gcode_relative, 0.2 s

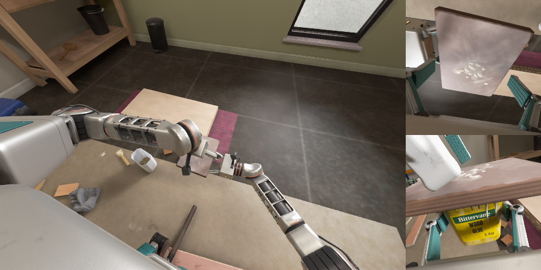R 602 156 412, -6 99 -11, 100 6 0, 94. L 601 153 489, 34 1 -94, -2 100 0, 144. Head 23 56. Camera 353 28 1036, 51 22 -83, 39 -92 0

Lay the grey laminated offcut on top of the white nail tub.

T1 G91 G1 X0.0 Y0.0 Z0.0 A0.0 B0.0 C0.0 S84.8
T2 G91 G1 X1.8 Y0.1 Z-6.7
